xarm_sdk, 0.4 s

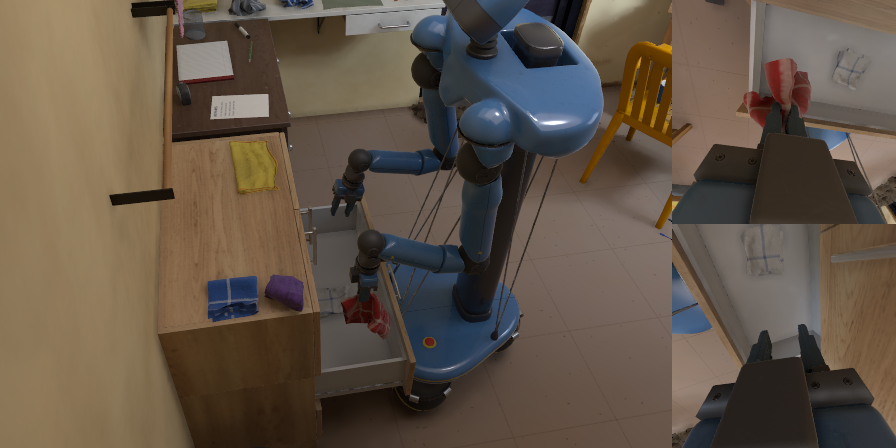R 350 -181 648, 27 0 -96, 96 0 27, 40. L 352 205 669, 6 0 -100, 0 -100 0, 12. Base. Camera 643 1333 2124, -13 -70 -71, -98 17 1
right.set_servo_cartesian([349.8, -181.1, 648.0, 164.4, 0.1, 90.2])
right.set_gripper_position(361)
left.set_servo_cartesian([351.9, 205.2, 669.5, 179.8, -3.4, 0.1])
left.set_gripper_position(109)
base.move(0.0, 0.0, 0.0)

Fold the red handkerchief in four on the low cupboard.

right.set_servo_cartesian([349.8, -181.1, 684.0, 164.5, 0.1, 90.2])
left.set_servo_cartesian([352.1, 205.2, 706.4, 179.8, -3.4, 0.1])
left.set_gripper_position(58)
base.move(0.1, -0.1, 0.0)
